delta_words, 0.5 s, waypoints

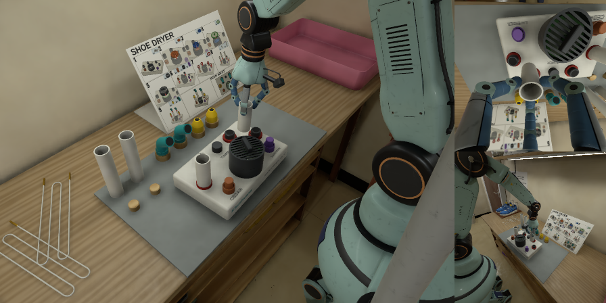R 56 558 754, -7 100 -2, -95 -7 -32, 33, tips 0 -24 146, 22 13 146, -20 12 146. Base. Camera 756, 0 70 71, 100 -1 0

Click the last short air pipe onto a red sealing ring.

R right 39 down 15 away 25 ccw 4 close 14t500508497i490494496m511494495 B500500500
